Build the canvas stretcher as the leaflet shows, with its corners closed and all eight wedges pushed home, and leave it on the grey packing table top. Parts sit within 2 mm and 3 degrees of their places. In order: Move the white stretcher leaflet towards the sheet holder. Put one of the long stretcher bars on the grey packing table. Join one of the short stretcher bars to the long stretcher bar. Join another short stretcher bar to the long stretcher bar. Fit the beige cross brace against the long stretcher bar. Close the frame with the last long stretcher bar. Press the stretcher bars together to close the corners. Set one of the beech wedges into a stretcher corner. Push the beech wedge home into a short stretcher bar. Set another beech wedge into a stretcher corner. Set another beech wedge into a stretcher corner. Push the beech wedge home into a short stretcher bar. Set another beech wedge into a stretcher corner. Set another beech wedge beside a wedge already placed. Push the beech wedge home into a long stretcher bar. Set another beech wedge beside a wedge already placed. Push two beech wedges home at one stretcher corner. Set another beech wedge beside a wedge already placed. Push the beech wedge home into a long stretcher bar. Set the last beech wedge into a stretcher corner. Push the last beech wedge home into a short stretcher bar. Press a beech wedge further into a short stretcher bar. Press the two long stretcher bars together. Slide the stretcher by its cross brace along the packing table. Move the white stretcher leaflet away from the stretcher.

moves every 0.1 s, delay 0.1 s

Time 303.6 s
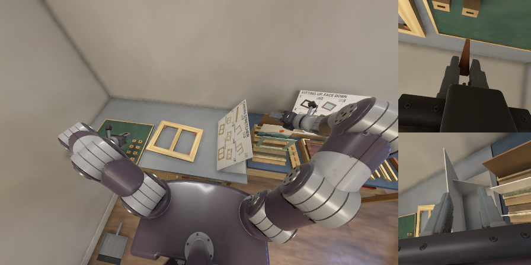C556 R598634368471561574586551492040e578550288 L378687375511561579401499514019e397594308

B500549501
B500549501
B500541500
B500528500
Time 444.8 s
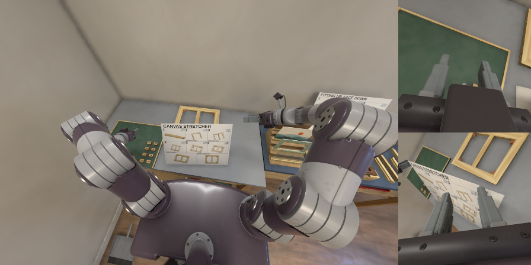C556 R559627358434560544573540556040e571549285 L394676374496561579600499506048e419579306

hold
hold
hold
hold
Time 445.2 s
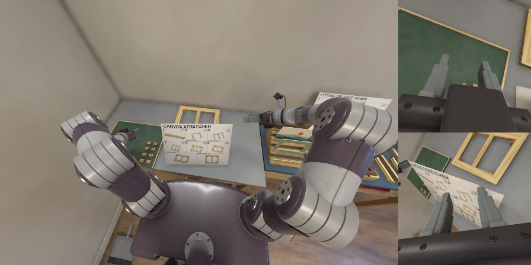C556 R559627358434560544573540556040e571549285 L394676374496561579600499506048e419579306

done
